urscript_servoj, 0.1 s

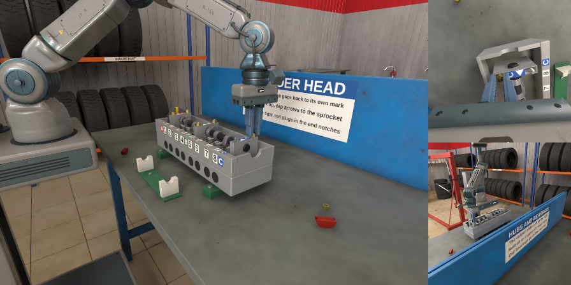R joints 24 46 -30 79 24 60 41, 511 -400 966, 0 0 -100, -99 14 0, 12. Torso joints 544. Base. Camera 78 -841 1156, 54 77 -34, 82 -57 -1
servoj([0.4123, 0.8112, -0.5175, 1.3865, 0.4225, 1.0518, 0.7088])
rq_move(227)
set_torso([0.544])
set_base([0.000, 0.000, 0.0000])

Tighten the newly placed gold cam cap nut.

servoj([0.3508, 0.8447, -0.6321, 1.3838, 0.5211, 1.0805, 1.1775])
rq_move(255)
set_base([0.000, 0.000, -0.0006])
